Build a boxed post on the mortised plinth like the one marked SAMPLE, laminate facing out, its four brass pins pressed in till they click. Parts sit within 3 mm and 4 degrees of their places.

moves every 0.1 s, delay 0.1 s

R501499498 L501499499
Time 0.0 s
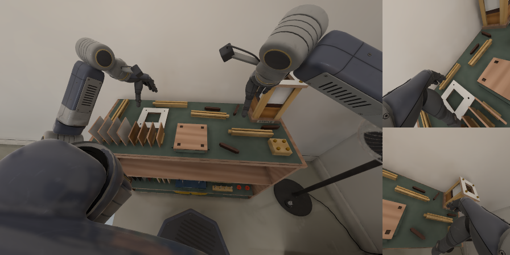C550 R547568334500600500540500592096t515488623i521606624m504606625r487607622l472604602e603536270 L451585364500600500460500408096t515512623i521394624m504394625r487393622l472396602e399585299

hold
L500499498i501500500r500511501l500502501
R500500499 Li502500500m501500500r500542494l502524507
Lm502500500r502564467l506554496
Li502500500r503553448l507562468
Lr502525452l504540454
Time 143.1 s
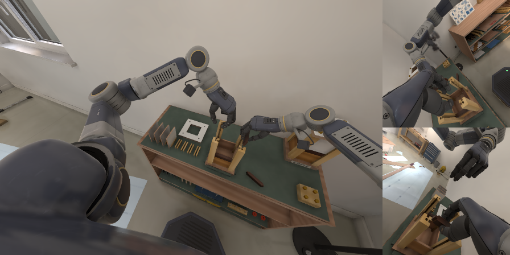C550 R560614330477597509411475537011t515533624i523559625m507559625r490543556l478541551e622569246 L527591331500600500410500544020t515471624i523436625m506436625r490459566l478461560e434564331

R497501500498499494500
R498501500499499496500
hold
hold
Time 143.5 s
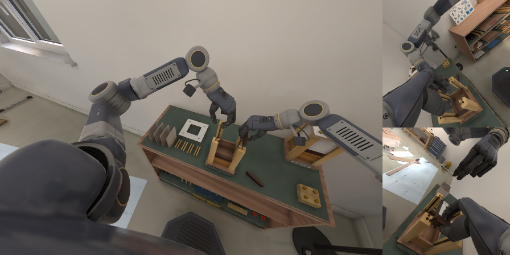C550 R560615331485599506408484536011t515533624i524559625m507559626r490543556l478541551e621565250 L527591331500600500410500544020t515471624i523436625m506436625r490459566l478461560e434564331

hold
hold
R499500499500501500500
R499502499500503500500
R499504498500504500500
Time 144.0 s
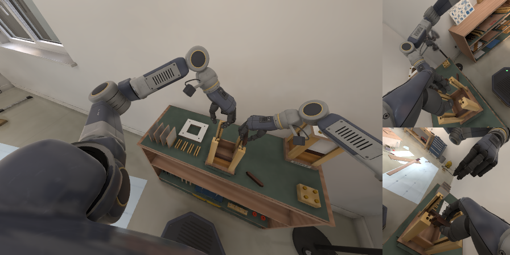C550 R560615331486599506408484537011t515533624i524559625m507559626r490543556l478542551e621565250 L527591331500600500410500544020t515471624i523436625m506436625r490459566l478461560e434564331

R499504498
R500504499
R500505499
R499504499e499501502
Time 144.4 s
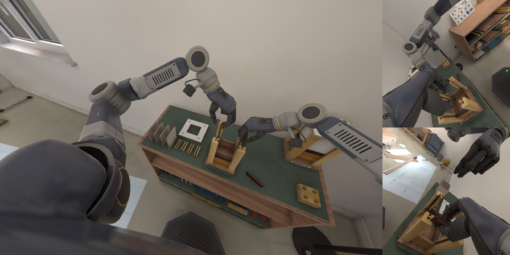C550 R560617331486599506409484539011t515533624i524559625m507559626r490543556l478541551e622566249 L527591331500600500410500544020t515471624i523436625m506436625r490459566l478461560e434564331

R499503499e499498503
hold
R500500499
Rt502518494m498491497
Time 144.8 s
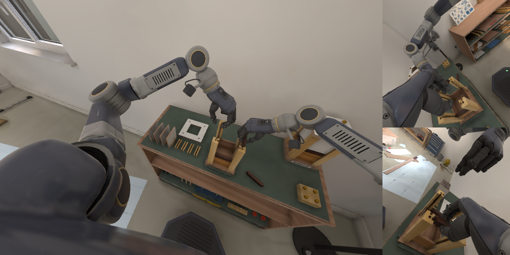C550 R560618331486599506409484539011t515533624i524559625m507559626r490543556l478541551e622566249 L527591331500600500410500544020t515471624i523436625m506436625r490459566l478461560e434564331

hold
hold
R499505499
R499512499
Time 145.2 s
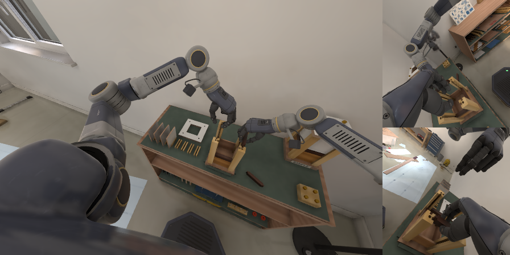C550 R560619331486599506409484539011t515533624i524559625m505559626r490543556l478541551e622566249 L527591331500600500410500544020t515471624i523436625m506436625r490459566l478461560e434564331

R499521499
R500529499
R500534498e496518501
R500535499e495517502
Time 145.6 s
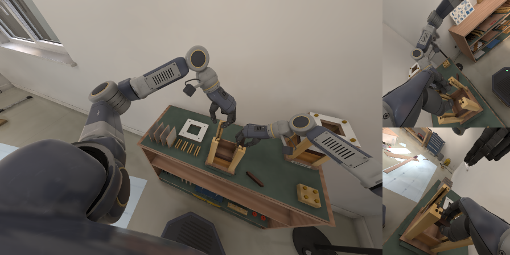C550 R560630331485599506409484539011t515533624i524559625m505559626r490543556l478541551e621572249 L527591331500600500410500544020t515471624i523436625m506436625r490459566l478461560e434564331

R499535499e493520504
R499534499e493520503
R499528499
R499520498
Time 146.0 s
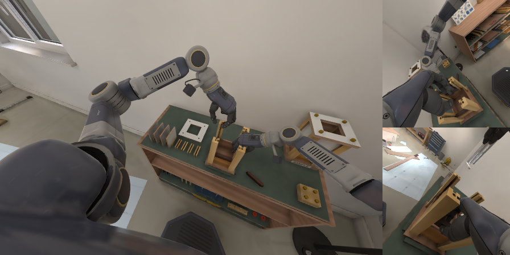C550 R560645331485599506409484539011t515533624i524559625m505559626r490543556l478541551e618580250 L527591331500600500410500544020t515471624i523436625m506436625r490459566l478461560e434564331

R500513498
R500508499
hold
R500500499
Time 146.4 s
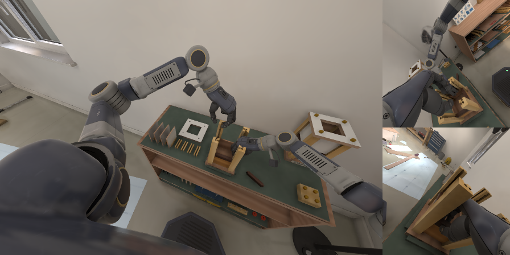C550 R560650331485599506409484539011t515533624i524559625m505559626r490543556l478541551e617585250 L527591331500600500410500544020t515471624i523436625m506436625r490459566l478461560e434564331

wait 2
Rt501514496i499494498m500493497 Lt500505500i500495500m500495500
R500498499t500505499i499498499m500498499 Lt500507500i500492500m500493500
R500493499t500499500i500501500m500501500
R499486499t500498500i500503500m500502500
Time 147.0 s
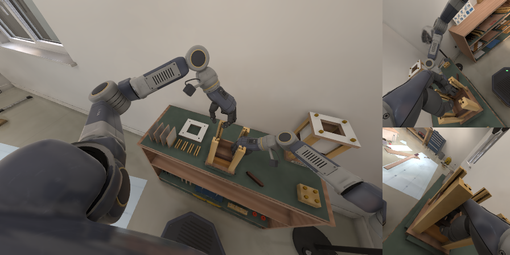C550 R560650330486599506409484539012t515532625i524559625m506559626r490543556l478541551e617585250 L527591331500600500410500544027t515474624i523432625m506432625r490459566l478461560e434564331

R499474499t500497500i500504500m500503500e505483502
R499462499t500496500i500504500m500504500e507476501
R500453499t500494499i500506500m500508499r500498504l500499504e507474500
R500448499r500499504l500499503e506472501
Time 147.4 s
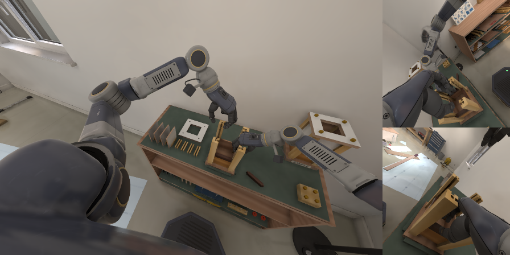C550 R560639331486599506409484539019t514529625i524563625m506563626r490543556l478541551e619578249 L527591331500600500410500544034t515477624i523428625m506429625r490459566l478461560e434564331

R505448496500501499500t500498500m501504499r500498507l501498506e507472496
R512452490499503499500l501499503e509473487
R524463481498507499500r500500504e512475474
R534474474498510498500r500500502l500500502e513479464 L501500498
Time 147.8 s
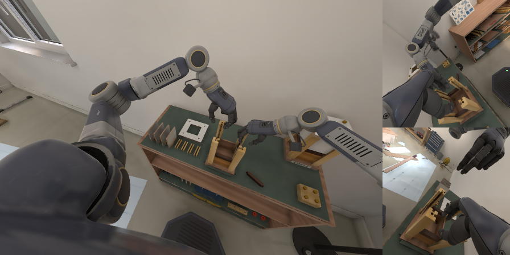C550 R563617329487599506410486541028t514525624i524568625m506569625r490541562l478539556e623565246 L527591331500600500410500544034t515478624i523428625m506429625r490459566l478461560e434564331

R539478470498511497500r500500502e511482459 L506501496500498500500
R540478469497511497500e508482458 L513503495500496500500
R540478470497511497500r500500502l501500502e504481461 L525507491500492500500
R539479471497511497500e501482462 L537511488500488500500
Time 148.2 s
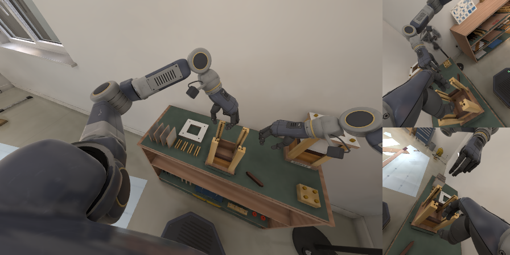C550 R582606315493600504419491558028t514525625i524568625m506569625r490541565l478539558e628554223 L532593330500600499408500540034t515478624i523428625m506429625r490459566l478461560e438565332

R539478471497511497500e498482464 L544516485501485500500
R539478472498511497500r500499500e496483466 L547520484501483500500
R534480474498510497500e495486471 L546526482500482499500
R529483477498508498500e495490477 L544530482500481499500
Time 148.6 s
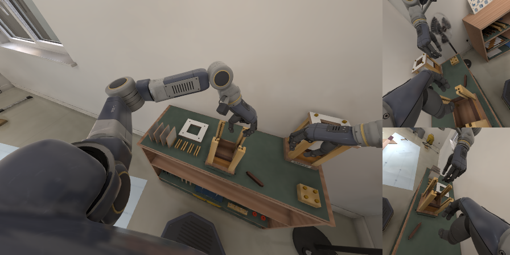C550 R598597304497600502428496570028t514525625i524568625m506569625r490541566l479539559e627548210 L549599325499600500402499521034t515478624i523428625m506429625r490459566l478461560e448562334

R520488484498506498500e496493486 L540535483500481499500
R511493491e497493493 L536539485501481499500
R504497496499501499500e499497498 L531543485501480499500
L528546485500480499500
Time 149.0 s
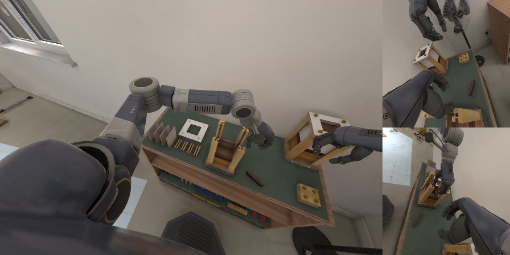C550 R608591297500600500435500576028t514525625i524568625m506569625r490540566l479539559e625544202 L569617317499600500401499488034t515478624i523428625m506429625r490459566l478461560e469564334

L524549486500481499500
L520551486501482500500
L518552487501482500500
L518552487501482499500e532532478
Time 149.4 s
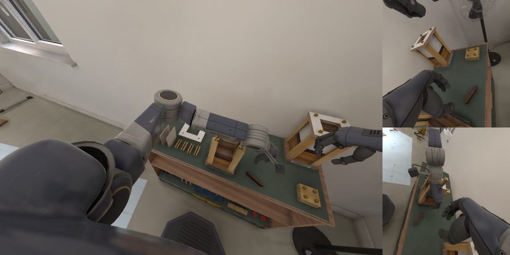C550 R608591297500600499435501576028t514525625i524568625m506569625r490540566l479539559e625544202 L580639311499600499408499461034t515478624i523428625m506429625r490459566l478461560e484577328

L517552487500482499500e532530474
L516551488500483500500e530529471
L511545492501487500500e523526473
L506537495501492500500e515519479
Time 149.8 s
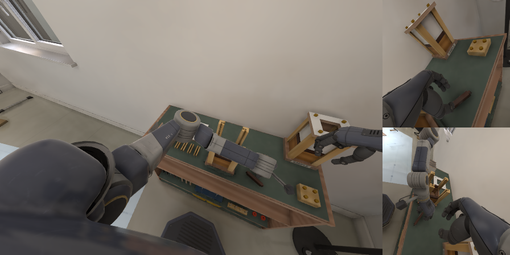C550 R608592297500600499435501576028t514525625i524568625m506569625r490540566l479539559e625544202 L588662306500600499421499439034t515478624i523428625m506429625r490459566l478461560e497589316

L502526498500496499500e509512486
L499517499
L498508500
hold
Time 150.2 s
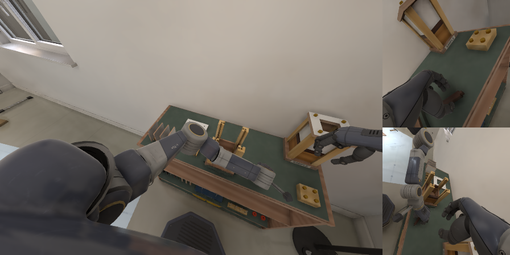C550 R608592297500600499435501576028t514525625i524568625m506569625r490540566l479539559e625544203 L590672305500600499424500435034t515478624i523428625m506429625r490459566l478461560e499592313

hold
L499506499501500500500t500496500i500503500m500504500
L499513499m500505500
L499515499t500496500i500504500m500505500
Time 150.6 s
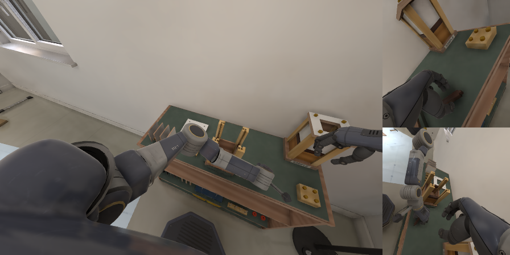C550 R608592297500600499435501576028t514525625i524568625m506569625r490540566l479539559e625544202 L590674305500600500424500435033t515477624i523429625m506429625r490459566l478461560e499593312

L498512499t500497500i500504500m500505500
L498506499500500500500t500497500m500505500
Lt500497500i500504500m500505500
Lt500497500i500504500m500505500
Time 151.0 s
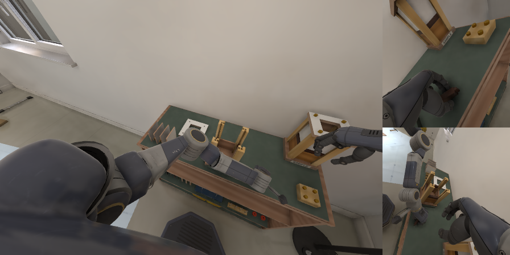C550 R608592297500600499435501576028t514525625i524568625m506569625r490540566l479539559e625544203 L590679305500600500424500435023t515472624i523434625m506436625r490459566l478461560e500596310

Lt500497500m500505500
Lt500497500i500504500m500505500
Lt500496500i500504500
Lt500501500m500500499
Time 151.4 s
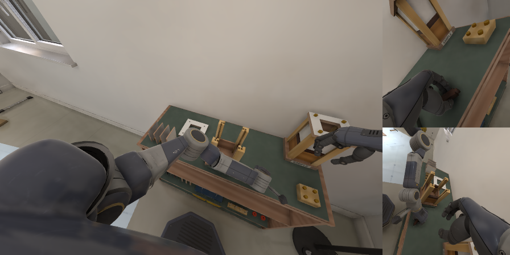C550 R608592297500600499435501576028t514525625i524568625m506569625r490540566l479539559e625544203 L590679305500600500424500435015t515470624i523438625m506441626r490459566l478461560e500596310

Li500504500
Li500504500
L499498500i500504500
L499493500t500495499i500500499m500501500
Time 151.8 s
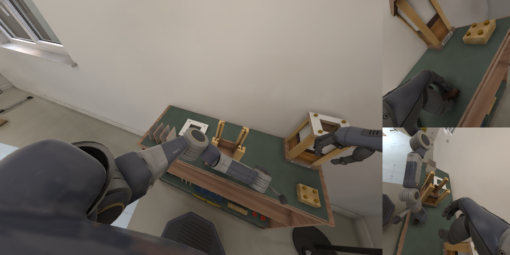C550 R608592297500600499435501576028t514525625i524568625m506569625r490540566l479539559e625544203 L590679305500600500424500435015t515472624i524442625m506441625r490459566l478461560e500596310

L499485500t501488497i499502498m500504498r500500498l501499498
L496474503500499500500t502482495i499505498m499507497r500500497e497487512
L493464508500498500500t502483495i499508498m499508497l501500497e494483517
L489457515500496500500r500500497l501500497e488481520
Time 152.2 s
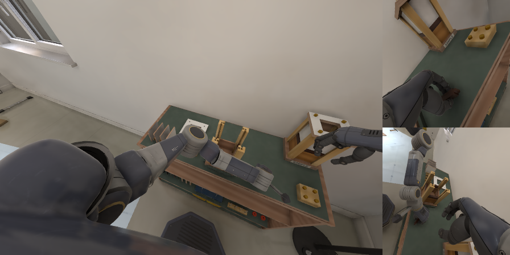C550 R608592297500600500435501576028t514525625i524568625m506569625r490540566l479539559e625544203 L589670306500600500425500434011t515468624i524442625m506441625r490459564l479461558e498591315

L485452520500494500500i498509497m500508497r500500497e485479521
L483449522500494500500m500508496l501500498e484477521
L483449522500494501500r500500497l500500498e484476519
L483449522500494501500e485476516
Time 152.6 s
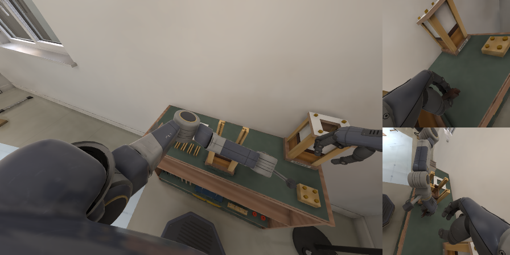C550 R608591297500600499435501576028t514525625i524568625m506569625r490540566l479539559e625544202 L583649315500600500431501428011t515468624i523442625m507442625r490459561l479461555e490581324

L484449522500494500500t501484495r500499497l500500498e485476514
L484449522500494500500e484475513
L483450523500494501500m499507497r500499497l500499498e485475511
L480453527500493501500e483476510
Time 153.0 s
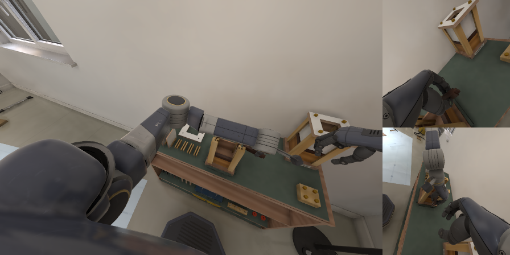C550 R608592297500600500435501576028t514525625i524568625m506569625r490540566l479539559e625544202 L577629324500600501437501423011t515468624i523442625m507442625r490459559l479461553e484573329

L477459532500491500500
L473472538500489500500r500499499l500499499
L470484542500487500500
L472495540500488500500e479496505
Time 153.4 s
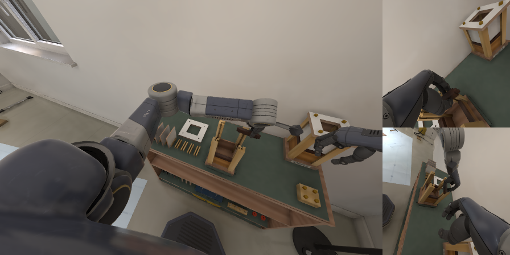C550 R608592297500600500435501576028t514525625i524568625m506569625r490540566l479539559e625544202 L565611341500600500450500413011t515468624i523442625m506442625r490458557l478459551e473564333

L477503532500490500500
R499499499 L486509519500494500500
L494512507
L498507501
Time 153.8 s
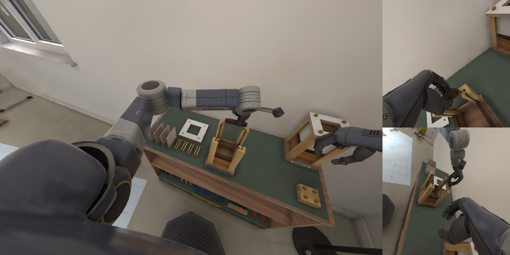C550 R608592297500600499435501576028t514525625i524568625m506569625r490540566l479539559e626544202 L557614352500600500461500408011t515468624i523442625m506442625r490458556l478459551e468566334

hold
hold
hold
L499500500501499500500
L499501500503499499500
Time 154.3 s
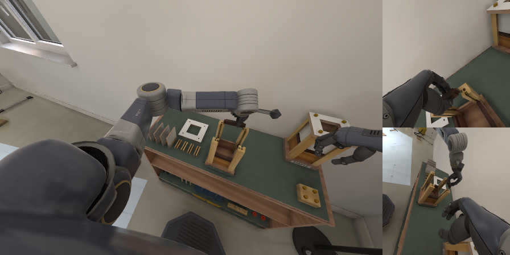C550 R608592297500600500435501576028t514525625i524568625m506569625r490540566l479539559e625544202 L557615353500600500461500408011t515468624i523442625m506442625r490458556l478459551e467566334

L499502500503500498500
L498504500502500498500
L498505500
L498504500501500500500
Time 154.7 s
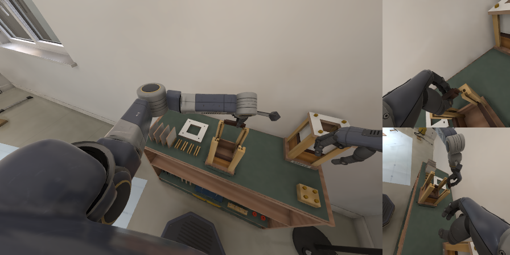C550 R608592297500600500435501576028t514525625i524568625m506569625r490540566l479539559e625544202 L557616353502600504462504408011t515468624i523442625m506442625r490458556l478459551e467567334

L499504500
L499505499
L499505499
L498504499
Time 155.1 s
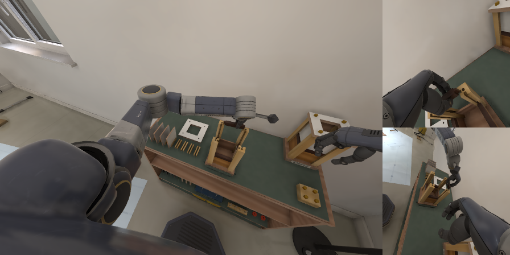C550 R608592297500600499435501576028t514525625i524568625m506569625r490540566l479539559e625544202 L557618353501600505462505408011t515468624i523442625m506442625r490458556l478459551e467568334

L498503500
L498502500
L499501500e501499500
L499500499e502498500
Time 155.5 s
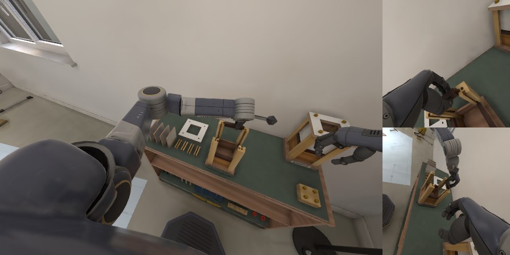C550 R608592297500600500435501576028t514525625i524568625m506569625r490540566l479539559e625544202 L557620353501600504462505408011t515468624i523442625m506442625r490458556l478459551e467569334

Le501499500
hold
hold
L498505500t500485496r500499499l500499500
